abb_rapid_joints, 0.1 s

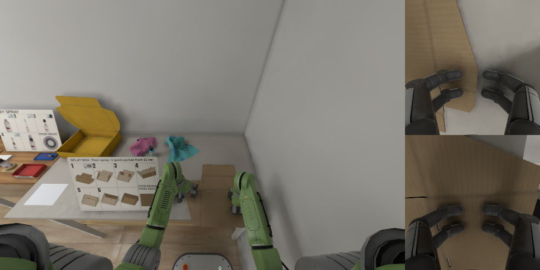R joints -5 -39 63 75 138 121 -35, 381 -170 0, 0 0 -100, -100 3 0, 31, tips 18 -23 130, 18 24 130, -18 24 130, -18 -23 130. L joints -10 -14 34 85 146 129 57, 428 87 2, 0 -21 -98, 0 98 -21, 31, tips 18 23 130, 18 -24 130, -18 -24 130, -18 24 130. Torso joints 788. Base. Camera 114 1 778, 72 1 -70, 1 -100 0
T_ROB_R: MoveAbsJ [-5.0,-39.3,62.5,75.2,138.4,121.5,-34.8], vmax, fine, tool0;
T_ROB_R: g_MoveTo 31.1;
T_ROB_R: Set_thumb [18.2,-23.4,130.3];
T_ROB_R: Set_index [18.4,23.6,130.1];
T_ROB_R: Set_middle [-18.4,23.6,130.2];
T_ROB_R: Set_ring [-18.4,-23.0,130.2];
T_ROB_L: MoveAbsJ [-9.6,-14.4,34.0,85.3,145.8,128.7,56.5], vmax, fine, tool0;
T_ROB_L: g_MoveTo 31.2;
T_ROB_L: Set_thumb [18.4,23.2,130.1];
T_ROB_L: Set_index [18.4,-24.0,130.5];
T_ROB_L: Set_middle [-18.4,-24.0,130.5];
T_ROB_L: Set_ring [-18.4,23.7,129.9];
Set_torso [787.5];
Set_base [0.0,0.0,0.0];

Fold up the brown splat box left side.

T_ROB_R: MoveAbsJ [-4.9,-38.2,60.6,74.4,139.6,119.4,-33.7], vmax, fine, tool0;
T_ROB_R: g_MoveTo 31.3;
T_ROB_R: Set_thumb [18.3,-24.2,129.9];
T_ROB_R: Set_index [18.4,23.4,131.1];
T_ROB_R: Set_middle [-18.4,23.4,131.0];
T_ROB_R: Set_ring [-18.4,-23.4,131.0];
T_ROB_L: MoveAbsJ [-10.6,-13.8,33.2,84.9,146.6,127.7,58.0], vmax, fine, tool0;
T_ROB_L: g_MoveTo 31.6;
T_ROB_L: Set_thumb [18.4,23.9,131.2];
T_ROB_L: Set_index [18.4,-24.2,130.5];
T_ROB_L: Set_middle [-18.4,-24.2,130.5];
T_ROB_L: Set_ring [-18.4,24.2,130.5];
